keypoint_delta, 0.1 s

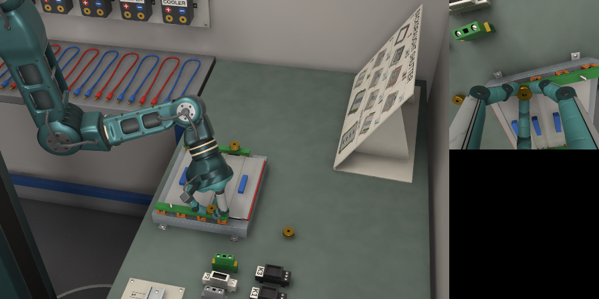R -64 956 895, 0 100 0, -53 0 85, 18, tips 0 -17 150, 15 9 151, -15 9 151. Base. Camera 1022, -2 66 75, 100 4 0

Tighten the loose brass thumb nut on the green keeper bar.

R500499501499500482501501513t500533476i460476461m539477462 B500500500
